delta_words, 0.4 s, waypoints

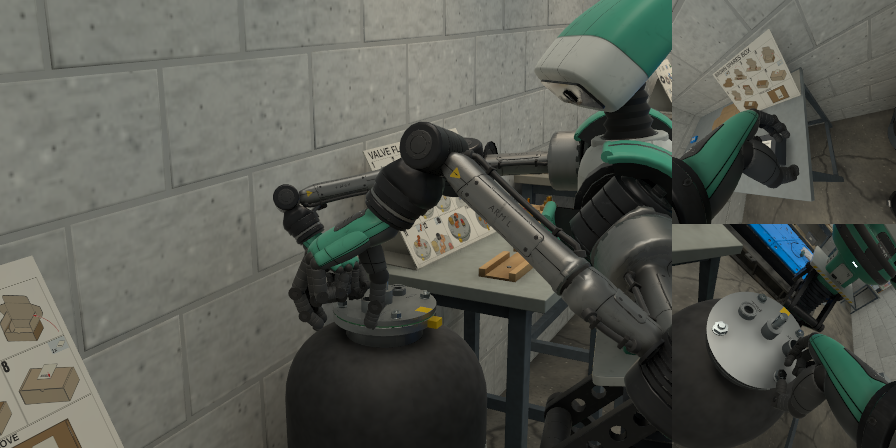R -3 531 1424, 0 100 -1, 90 0 -44, 12, tips 17 28 106, 17 66 107, 6 43 73, -10 40 63, -22 40 57. L 0 336 850, 1 100 0, 98 -1 -17, 44, tips 15 -17 125, 24 -76 125, 6 -77 125, -10 -40 66, -22 -39 60. Base. Camera 567, -1 26 97, 100 3 0

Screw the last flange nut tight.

R right 1 away 1 tipaway 1 ccw 50 open 1t500500500i500501500m500500502r500500503l500500501 L right 0 close 1t500500500r500500500l500500499
